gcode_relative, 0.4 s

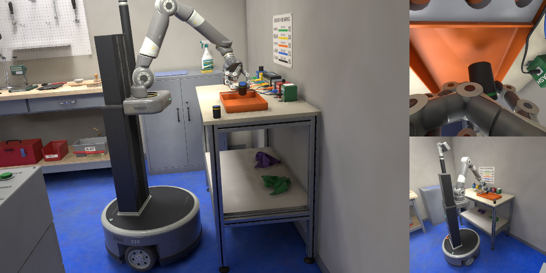R 575 112 951, 34 -47 -82, 94 24 25, 38, tips 0 -23 168, 30 -51 59, 0 38 183, -30 -53 56. Base. Camera 694 -1805 1274, -17 94 -30, 99 15 -8

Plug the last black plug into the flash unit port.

G91 G1 X-5.0 Y4.2 Z2.7 A-11.1 B-0.3 C15.5 S22.4
